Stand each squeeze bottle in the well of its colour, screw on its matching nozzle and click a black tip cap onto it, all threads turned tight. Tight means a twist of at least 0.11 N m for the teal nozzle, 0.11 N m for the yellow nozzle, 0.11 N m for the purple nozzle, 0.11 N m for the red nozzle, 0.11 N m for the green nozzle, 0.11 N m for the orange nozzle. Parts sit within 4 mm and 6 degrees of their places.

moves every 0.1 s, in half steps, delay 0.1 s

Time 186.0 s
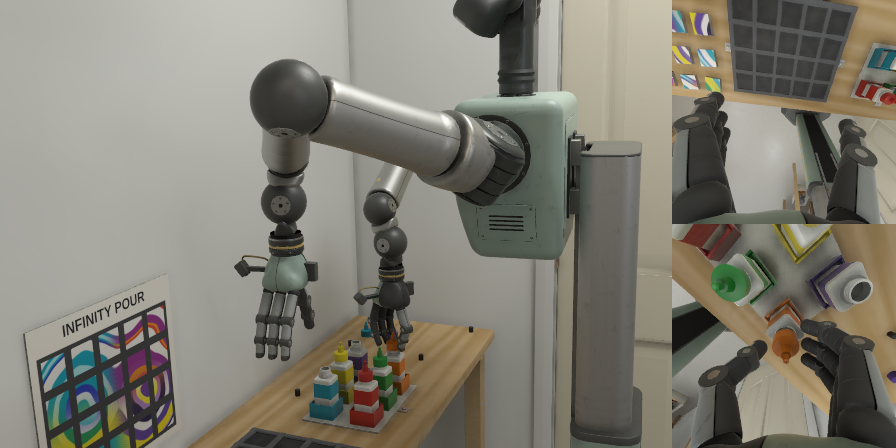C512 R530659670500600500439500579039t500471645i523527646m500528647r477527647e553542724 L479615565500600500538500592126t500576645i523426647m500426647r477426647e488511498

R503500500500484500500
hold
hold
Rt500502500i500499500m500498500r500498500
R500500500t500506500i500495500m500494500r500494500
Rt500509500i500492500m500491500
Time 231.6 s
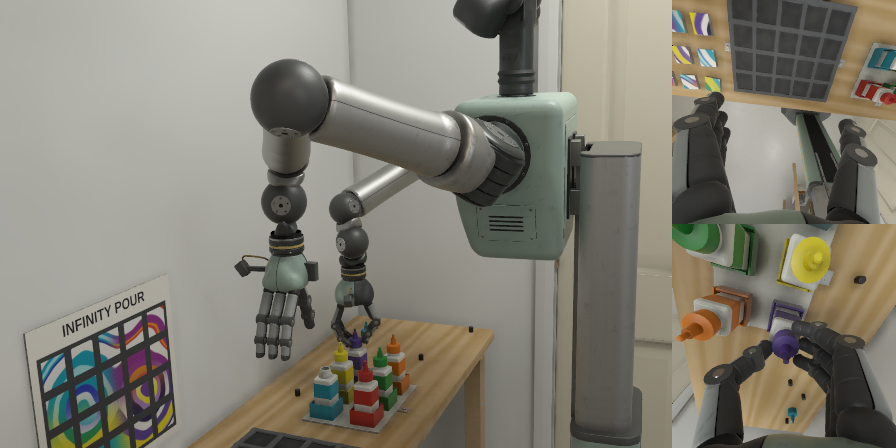C512 R508660680500600500404500530027t500479644i523518645m500524647r477517645e559561725 L479615565500600500538500592126t500576645i523426647m500426647r477426647e488511498

R502498499500542500500
hold
R503498500500502500500
hold
hold
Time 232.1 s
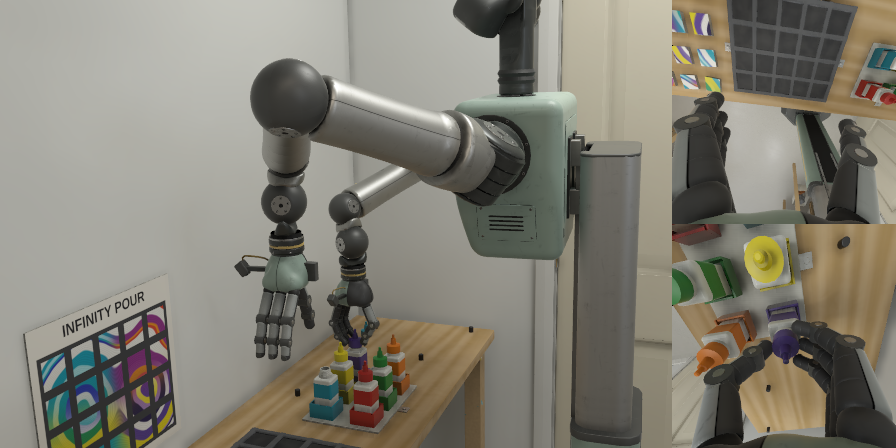C512 R508660680500600500416500554027t500479644i523518645m500524647r477517645e559561725 L479615565500600500538500592126t500576645i523426647m500426647r477426647e488511498

R502498499500502500500t500504499m500492498
R502498499500498500500t500501500m500497499
R503498500500468500500t500499500m500501500
R503498500500434500500i500501500r500501500
R504498502500408500500t500499500i500502500m500501500r500502500e492484499
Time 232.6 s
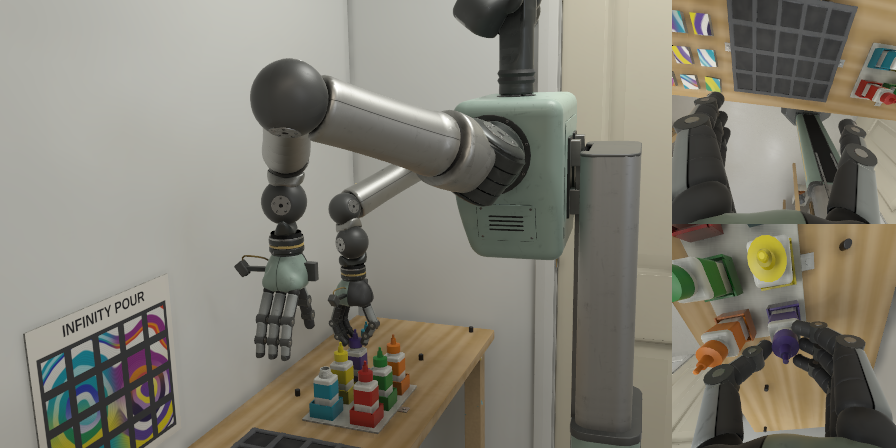C512 R508660681500600500408500540029t500477644i523518645m500525647r477517645e559561725 L479615565500600500538500592126t500576645i523426647m500426647r477426647e488511498

R504498502500394500500t500499500m500501500
R501498502498388501500t500497500i500504500m500503500r500504500
R501500502498388501500t500495500i500506501m500504500r500507501e490482498
R501498502500386500500i500507501m500502499r500507501
R501498502500388500500t500496500r500506501
